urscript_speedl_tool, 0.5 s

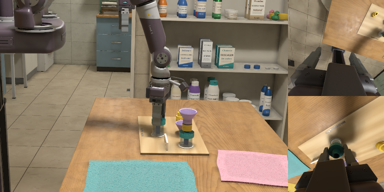R 66 472 1360, 0 100 0, 29 0 96, 48. L -80 202 1738, 1 100 0, 15 0 -99, 94. Base. Camera 538, 1 27 96, 100 -3 0

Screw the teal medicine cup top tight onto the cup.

speedl(in_tool([0.002, 0.000, 0.013, 0.00, 0.01, 0.33]), a=5) # right
rq_move(152) # right
speedl(in_tool([0.039, 0.135, 0.077, -0.12, 0.57, 0.45]), a=5) # left
rq_move(0) # left
set_base([0.000, 0.000, 0.000])
